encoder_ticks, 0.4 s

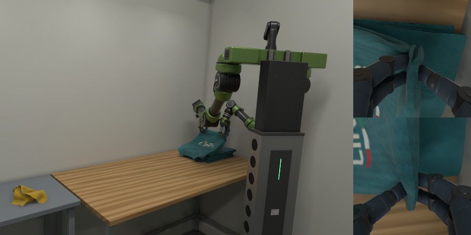R joints -21 26 91 36 -113 96, 567 15 974, 14 -6 -99, 48 -87 12, 3, tips 0 -12 145, 12 8 146, -12 7 147. L joints -2 40 66 38 -78 123, 742 115 974, 7 -8 -99, 49 -87 11, 4, tips 0 11 143, 12 -10 146, -12 -10 146. Torso joints 660. Base. Camera -1483 868 1449, 96 -22 -16, -22 -97 5
1807,2343,3088,2461,768,3137,3,0,-12,145,12,8,146,-12,7,147,2020,2498,2796,2482,1156,3443,4,0,11,143,12,-10,146,-12,-10,146,660,0,0,2048

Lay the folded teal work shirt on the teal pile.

1819,2339,3056,2406,784,3092,0,0,17,127,12,-16,133,-12,-18,133,1998,2514,2721,2488,1228,3413,0,0,-15,128,12,14,134,-12,13,134,660,0,0,2048
